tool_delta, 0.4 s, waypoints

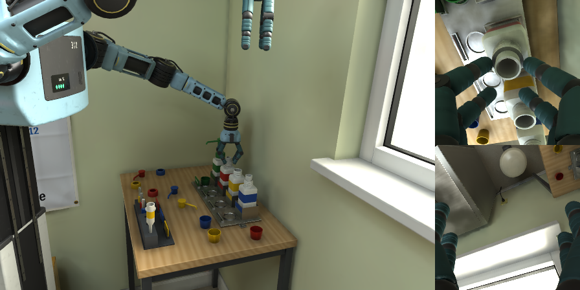R 74 1 670, 0 100 0, 7 0 100, 112, tips 19 -66 131, 19 66 131, -19 66 131, -19 -66 131. L 66 474 1272, 0 100 1, 100 0 8, 29, tips 19 23 131, 19 -22 131, -19 -20 131, -19 21 131. Base. Camera 642, 1 31 95, 100 -4 0

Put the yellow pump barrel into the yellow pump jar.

R500500500500500500500 L500500494500500500505t500503500i500497500m500494501r500504501 B500500500
